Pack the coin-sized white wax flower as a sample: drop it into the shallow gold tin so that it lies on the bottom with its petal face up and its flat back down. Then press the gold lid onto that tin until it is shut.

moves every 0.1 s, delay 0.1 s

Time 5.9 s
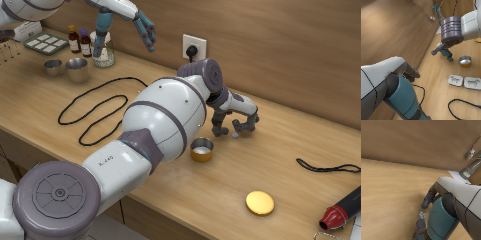C540 R540669435500600500597500523016t524532633i526583635m508554592e456609328 L463617462499600500403499476119t522514652i530370654m506370654e354620508

R502505499
R502505499
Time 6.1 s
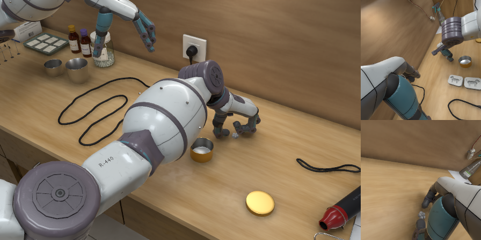C540 R541670434500600500597500523016t524533633i526584635m508555593e456609328 L463617462499600500403499476119t522514652i530370654m506370654e354620508

R502505499
R502505499
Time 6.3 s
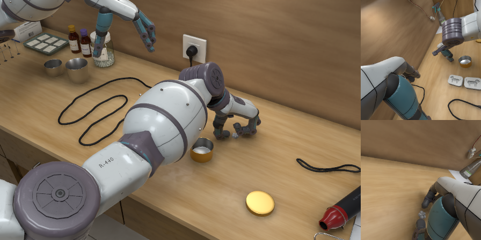C540 R542671434500600500597500523016t524533633i526584635m508554593e456609328 L463617462499600500403499476119t522514652i530370654m506370654e354620508

R500500500
hold
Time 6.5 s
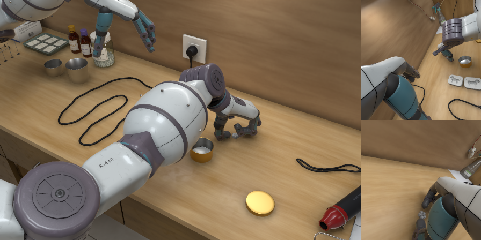C540 R542671434500600500597500524016t524533633i526584634m508554593e456609328 L463616462499600500403499476119t522514652i530370654m506370654e354620508

Ri500500501
hold
hold
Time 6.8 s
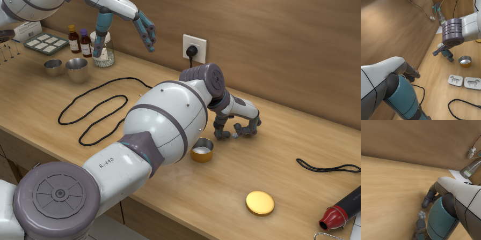C540 R542671434500600500597500523016t524533633i526584635m508554593e456609328 L463617462499600500403499476119t522514652i530370654m506370654e354620508

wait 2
Rt500503500i500496500
Rt500505500i501495500
hold
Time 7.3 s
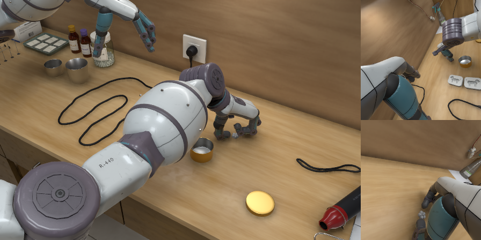C540 R542671434500600500597500523015t524533633i526583635m508554593e456609328 L463617462499600500403499476119t522514652i530370654m506370654e354620508

Ri501495500
Ri500495500
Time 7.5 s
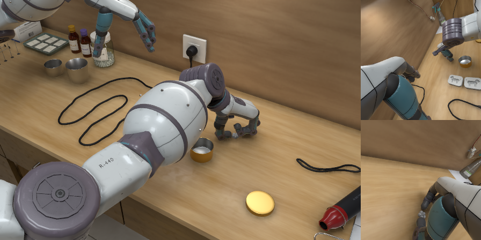C540 R542671434500600500597500523009t524537633i527579635m508554593e456609328 L463617462499600500403499476119t522514652i530370654m506370654e354620508

Rt500501500
Rt500502500i500496500
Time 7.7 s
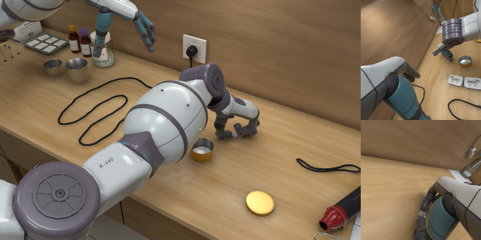C540 R542671434500600500597500523007t524538633i527577635m508554593e456609328 L463617462499600500403499476119t522514652i530370654m506370654e354620508

Rt500503500i501496500
Rt500504500i501496500
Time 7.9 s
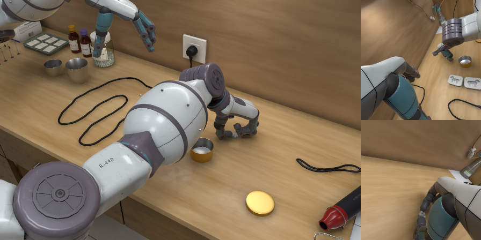C540 R542671434500600500597500523005t524538633i527574635m508554593e456609328 L463617462499600500403499476119t522514652i530370654m506370654e354620508

Rt500500499i500499500
R500502500t500502498i500498498m500500497
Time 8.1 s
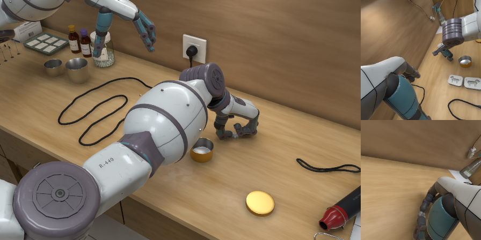C540 R542671434500600500597500523004t524539634i527573636m508554593e456609328 L463617462499600500403499476119t522514652i530370654m506370654e354620508

R500502500t500503498i500497498m500499496
Rt500504499i500496499
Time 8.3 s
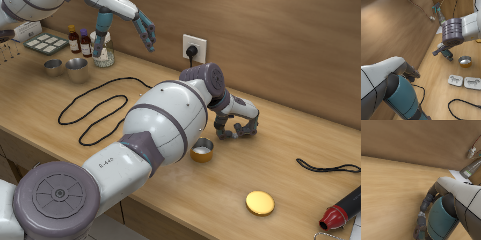C540 R542671434500600500597500523005t524539633i527573635m508554591e456609328 L463617462499600500403499476119t522514652i530370654m506370654e354620508

Rm500500496
Rm500500496
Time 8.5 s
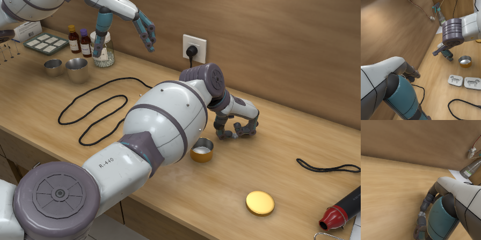C540 R542671434500600500597500523004t524539633i527573635m508554589e456609328 L463617462499600500403499476119t522514652i530370654m506370654e354620508

Rm500500496
Rm500500496
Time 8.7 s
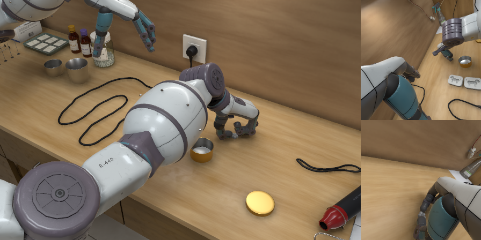C540 R542671434500600500597500523004t524539633i527573636m509554587e456609328 L463617462499600500403499476119t522514652i530370654m506370654e354620508

hold
Rm500501497
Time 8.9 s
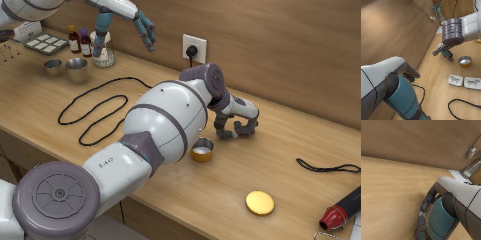C540 R542671434500600500597500523004t524539633i527573636m509554584e456609328 L463617462499600500403499476119t522514652i530370654m506370654e354620508

R500500500500499500500
R500496500500498500500
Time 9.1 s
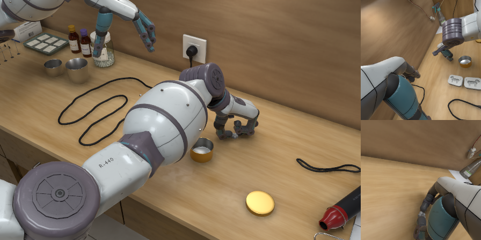C540 R542671434500600500597500523004t524539633i527573636m509554583e456609328 L463617462499600500403499476119t522514652i530370654m506370654e354620508

R500491500500498500500
R500485500500498500500
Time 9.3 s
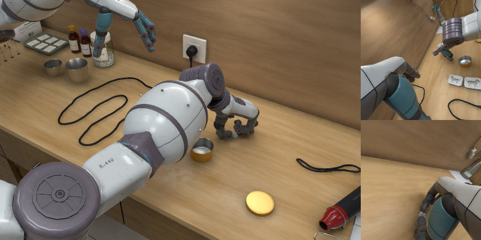C540 R542670434500600500597500525004t524539633i527573636m509555582e456609328 L463617462499600500403499476119t522514652i530370654m506370654e354620508

R500481499500498500500
R499478498500498500500
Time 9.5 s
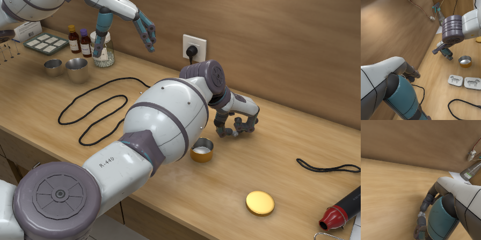C540 R542666434500600500596500527004t524539633i527573636m509555582e457607326 L463617462499600500403499476119t522514652i530370654m506370654e354620508

R494476496500498501500
R488475492500498501500
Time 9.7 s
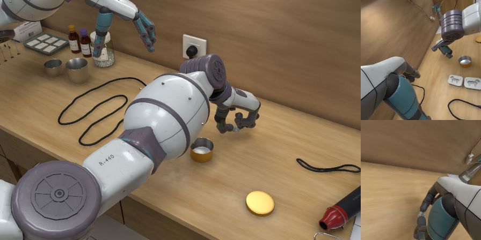C540 R541663434501600500596499528004t524539633i527573636m509555582e457606326 L463617462499600500403499476119t522514652i530370654m506370654e354620508

R481478485500497500500
R473486479
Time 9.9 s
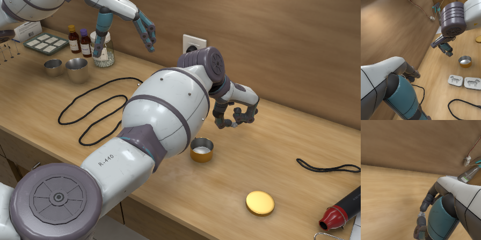C540 R539658432500600500596500529004t524539633i527573636m509555582e459604322 L463617462499600500403499476119t522514652i530370654m506370654e354620508

R468494476500498501500e502508461
R466499476500498501500e500510463
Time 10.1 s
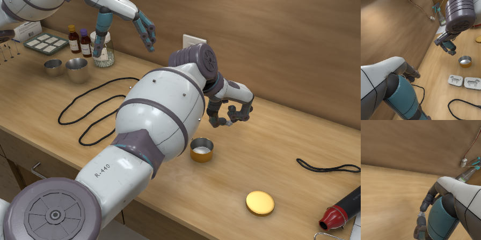C540 R534654428501600500595499531004t524539633i527573636m509555582e460604314 L463617462499600500403499476119t522514652i530370654m506370654e353620508

R470504478499498501500e498510466
R474509481499498502500
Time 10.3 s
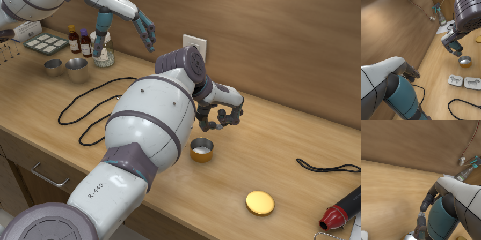C540 R527654423501600501595499532004t524539633i527573636m509555582e460606306 L463617462499600500403499476119t522514652i530370654m506370654e353620508

R480513486499497502500
R487515491
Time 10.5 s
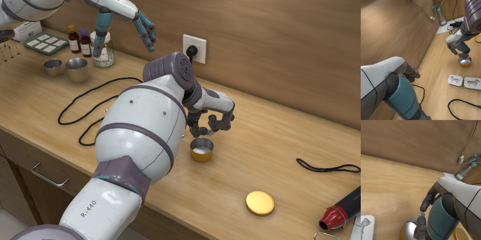C540 R521655419501600500594499533004t524539633i527573636m509555582e459608300 L463617462499600500403499476119t522514652i530370654m506370654e354620508

R492515495500498501500
R495512497500498501500
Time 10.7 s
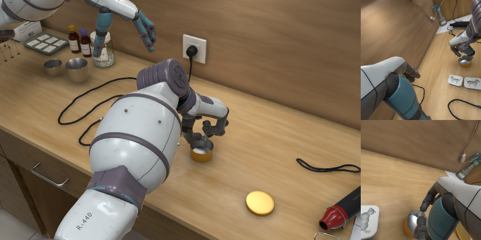C540 R518658417500600500594500535004t524539633i527573636m509555582e459610297 L463616462499600500403499476119t522514652i530370654m506370654e354620508

R498507498
R499503500500499500500
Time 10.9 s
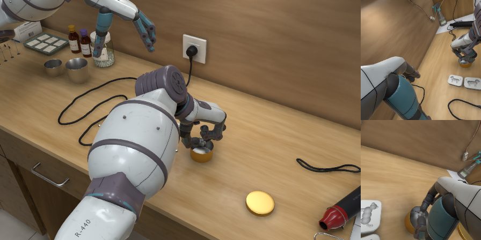C540 R517661416500600500593500536004t524539633i527573636m509555582e458611295 L463617462499600500403499476119t522514652i530370654m506370654e354620508

hold
hold
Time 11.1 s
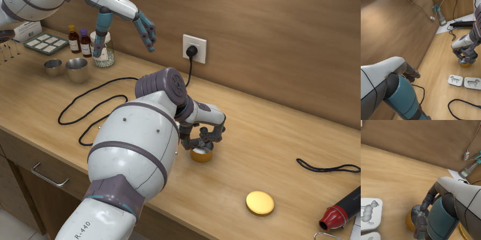C540 R517662416500600500593500537004t524539633i527573636m509555582e458611295 L463617462499600500403499476119t522514652i530370654m506370654e354620508

Rt501504499i501496498m500500499
Rt500502500i500498499
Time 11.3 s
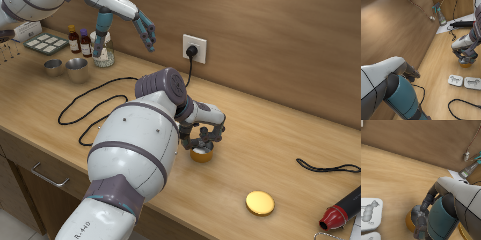C540 R517662416500600500593500537004t524539633i527573636m509555581e458611295 L463617462499600500403499476119t522514652i530370654m506370654e354620508

Rt500500499i500501500m500500501
Rt500499500m500500501
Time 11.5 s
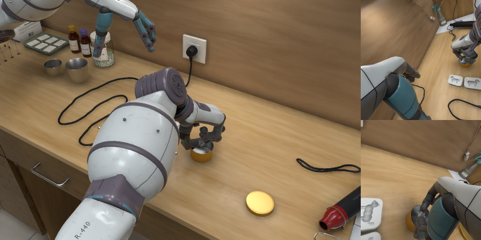C540 R517662416500600500593500537004t524539634i527573636m509555581e458611295 L463617462499600500403499476119t522514652i530370654m506370654e354620508

hold
Rt500497500i500504500m500500502
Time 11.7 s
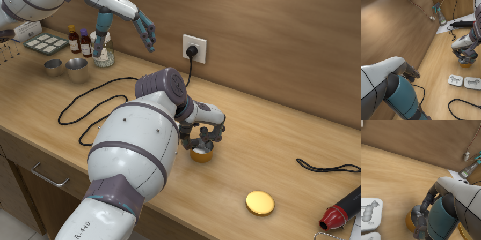C540 R517662416500600500593500537005t524538633i527574636m509555582e458611295 L463617462499600500403499476119t522514652i530370654m506370654e354620508

Rt500495500i499507500m500499506
Rt500497500m500500507
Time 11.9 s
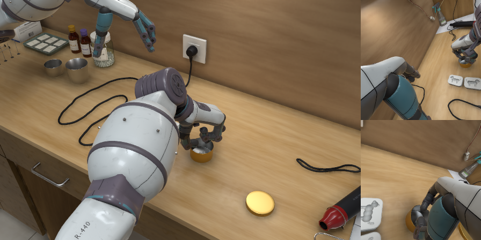C540 R517662416500600500593500537009t524536633i526577636m509554584e458611295 L463617462499600500403499476119t522514652i530370654m506370654e354620508

Rt500499500i499503499m500500507
R500497500t500501500m500500505
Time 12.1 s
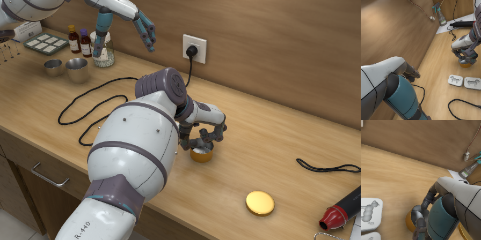C540 R517662416500600500593500537012t524535633i526580636m509554588e458611295 L463617462499600500403499476119t522514652i530370654m506370654e354620508

R500492500
R500488500t500501500m500500502
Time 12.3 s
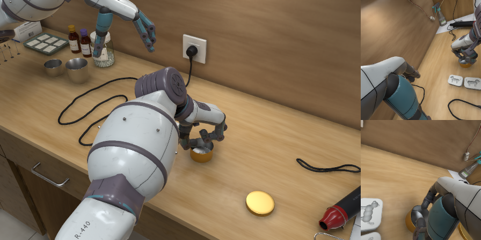C540 R517661416500600500593500537011t524535633i526580635m509554592e458611295 L463617462499600500403499476119t522514652i530370654m506370654e354620508

R500486500
R500489500
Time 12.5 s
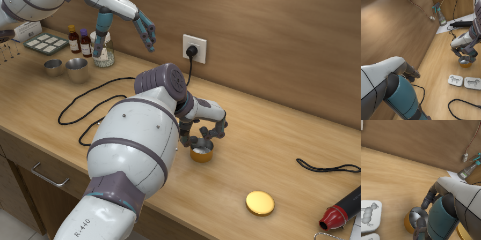C540 R517658416500600500593500537011t524536633i526580635m509554592e459610295 L463617462499600500403499476119t522514652i530370654m506370654e354620508

hold
hold
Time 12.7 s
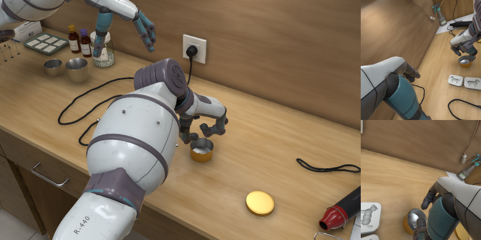C540 R517656416500600500593500537011t524536633i526580635m509554593e459609295 L463617462499600500403499476119t522514652i530370654m506370654e354620508

hold
hold
R507500491
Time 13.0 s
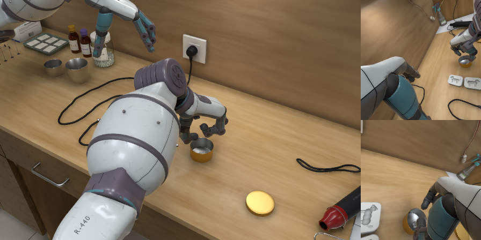C540 R517656416500600500593500537011t524536633i526580635m509554593e459609295 L463617462499600500403499476119t522514652i530370654m506370654e354620508

R515500481
R525500469
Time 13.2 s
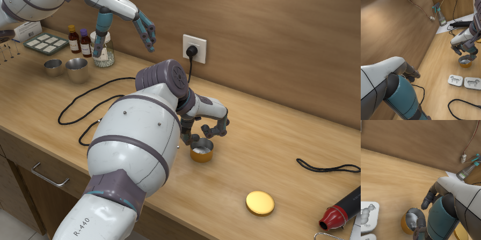C540 R519656414500600500593500537011t524536633i526580635m509554593e459609294 L463617462499600500403499476119t522514652i530370654m506370654e354620508

R529501463
R532500459
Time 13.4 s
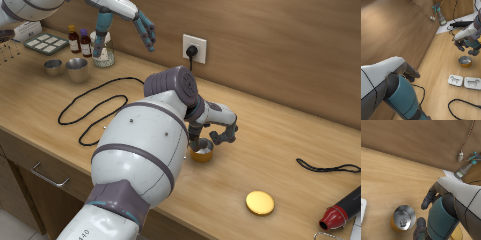C540 R524656407500600500593500537011t524536633i526580635m509554593e459608290 L463617462499600500403499476119t522514652i530370654m506370654e354620508

R532500459
R532499460501500499500
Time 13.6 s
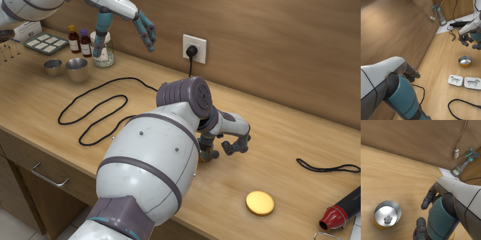C540 R531656399500600500593500537011t524536633i526580635m509554593e459607284 L463617462499600500403499476119t522514652i530370654m506370654e353620508

R532500460e496500478
R531501462
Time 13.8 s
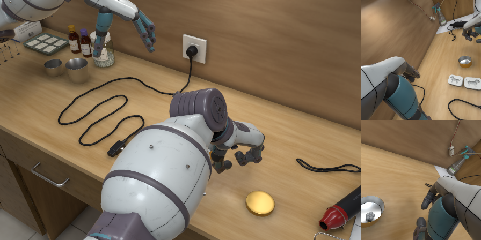C540 R539656388501600501593499537011t524536633i526580635m509554593e458606277 L463617462499600500403499476119t522514652i530370654m506370654e354620508

R527503465
R520505475
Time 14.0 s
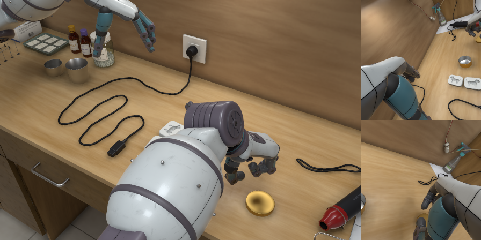C540 R544656383500600501593499538011t524536633i526580635m509554593e457606275 L463616462499600500403499476119t522514652i530370654m506370654e354620508

R513507484
R505505493
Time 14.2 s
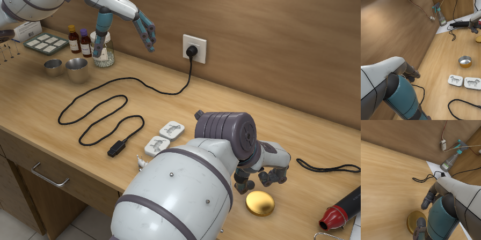C540 R547657378500600501593499538011t524536633i526580635m509554593e457605272 L463617462499600500403499476119t522514652i530370654m506370654e353620508

R502502497
hold
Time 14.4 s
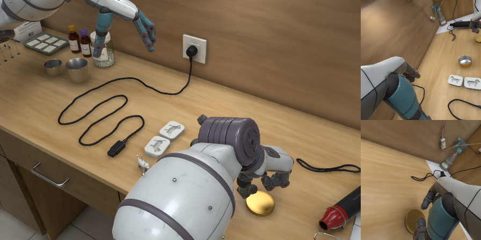C540 R548658376501600501593499537011t524536633i526580635m509554593e456606272 L463617462499600500403499476119t522514652i530370654m506370654e354620508

hold
Ri500500501
Rt500497505i500503506m500500505
Rt500485515i497520517m499505524
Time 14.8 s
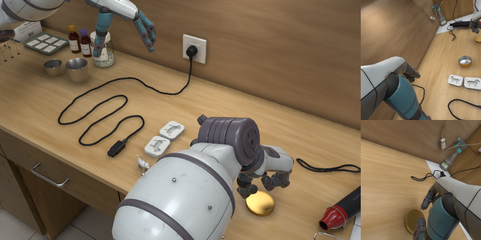C540 R548658376501600501593499537011t524536633i526581636m509554593e456606272 L463617462499600500403499476119t522514652i530370654m506370654e354620508

Rt500466519i501538518m497531550
Rt500462514i503538510m497558552
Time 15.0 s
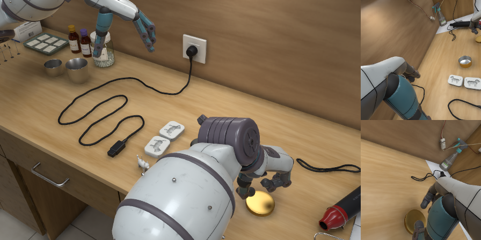C540 R548658376501600501593499537028t524526644i524594649m508556610e456606272 L463617462499600500403499476119t522514652i530370654m506370654e354620508

Rt499472505i506527500m499568533
Rt498484499i504512498
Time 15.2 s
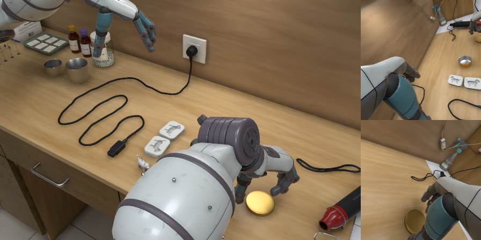C540 R548658376501600501593499537089t524499654i527622655m505596650e456606272 L463617462499600500403499476119t522514652i530370654m506370654e354620508

Rt498491498i502504499m500522501
Ri501501500m500507500
